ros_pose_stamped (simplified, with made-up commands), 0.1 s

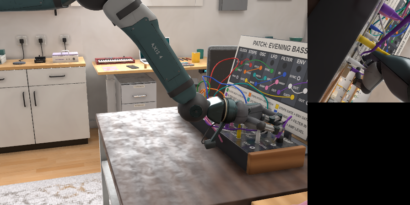R 687 -480 914, 29 -93 -23, 96 28 7, 0, tips 17 37 106, 22 55 108, 6 45 63. Camera -10 -821 1188, 61 75 -28, 78 -63 -1
pose: {position: {x: 0.6867, y: -0.4803, z: 0.9143}, orientation: {x: 0.486, y: 0.613, z: -0.349, w: 0.515}}
gripper: {position: 0.0000}
thumb: {thumb_x: 0.0171, thumb_y: 0.0366, thumb_z: 0.1057}
index: {index_x: 0.0225, index_y: 0.0548, index_z: 0.1078}
middle: {middle_x: 0.0065, middle_y: 0.0449, middle_z: 0.0627}

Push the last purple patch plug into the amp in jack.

pose: {position: {x: 0.6859, y: -0.4812, z: 0.9138}, orientation: {x: 0.491, y: 0.609, z: -0.346, w: 0.518}}
gripper: {position: 0.0005}
thumb: {thumb_x: 0.0193, thumb_y: 0.0466, thumb_z: 0.1004}
index: {index_x: 0.0209, index_y: 0.0453, index_z: 0.1023}
